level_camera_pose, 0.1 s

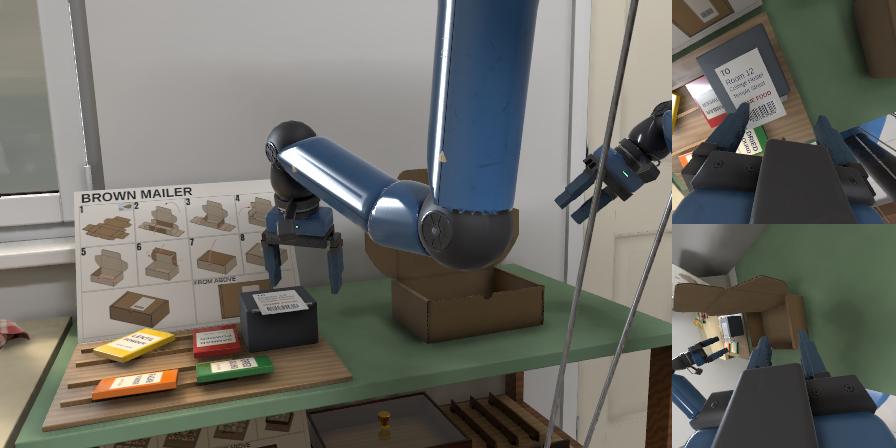R 437 173 1067, -69 69 22, 73 64 24, 40. L -59 244 893, 2 96 27, 95 6 -31, 94. Base. Camera 376, -1 17 99, 100 4 0
R609543517431569522573564524040 L485561473502596527595506469094 B500500500

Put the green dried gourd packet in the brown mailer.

R609543517432569522573564524040 L479562467506597523582508443094
